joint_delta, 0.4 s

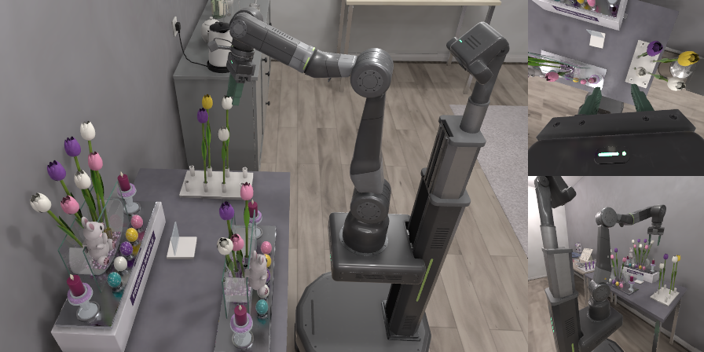R joints 14 14 54 12 101 -31, 498 -128 458, 23 15 -96, 35 -93 -7, 55. Torso joints 350. Base. Camera 329 1035 1123, 5 -77 -64, -100 -6 -1

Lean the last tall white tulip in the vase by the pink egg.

R604602398484503431500 B500500500
